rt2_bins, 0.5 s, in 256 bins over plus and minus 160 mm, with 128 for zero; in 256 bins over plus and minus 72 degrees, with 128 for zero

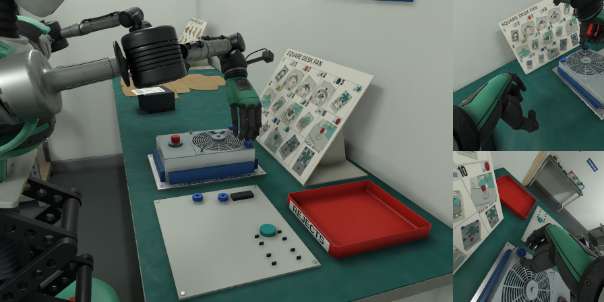R 602 -84 106, 1 1 -100, 3 -100 -1, 26, tips 15 27 124, 21 68 126, 4 68 125, -12 67 122, -28 69 110. L 465 245 170, -3 -30 -95, -100 10 0, 31, tips 16 -15 107, 16 -78 107, 6 -43 74, -10 -40 66, -22 -39 59. Base. Camera 288 -856 433, 29 86 -42, 95 -31 2

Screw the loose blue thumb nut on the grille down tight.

0 128 128 124 128 128 132 190 128 128 128 128 128 128 128 127 128 128 128 128 128 128 128 128 128 128 128 128 128 174 128 128 128 128 128 128 128 128 128 128 128 128 128 128 128 128 128 128
